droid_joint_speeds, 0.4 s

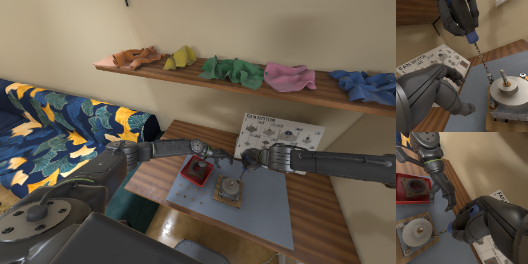R joints 99 37 -122 117 46 -45 73, 480 -73 248, -3 -1 -100, 87 49 -3, 22, tips 12 21 104, 20 55 106, 5 56 105, -9 36 47, -18 35 43. L joints 52 33 -83 79 118 -23 -50, 518 12 142, -4 -43 -90, -51 79 -35, 49, tips 13 -8 104, 20 -70 106, 5 -70 105, -8 -34 55, -18 -33 50. Torso joints 841. Base. Camera 130 25 753, 66 23 -71, 33 -94 0

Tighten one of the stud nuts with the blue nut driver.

[0.05, 0.05, -0.02, 0.01, 0.07, 0.15, -0.23, 0.91, 0.004, 0.000, 0.000, 0.000, 0.000, 0.000, 0.000, 0.000, 0.000, 0.000, 0.000, 0.000, 0.000, 0.000, 0.000, 0.00, 0.00, -0.01, 0.01, -0.01, 0.01, 0.01, 0.39, 0.000, 0.000, 0.000, 0.000, 0.000, 0.000, 0.000, 0.000, 0.000, 0.000, 0.000, 0.000, 0.000, 0.000, 0.000, 0.001, 0.000, 0.000, 0.000]
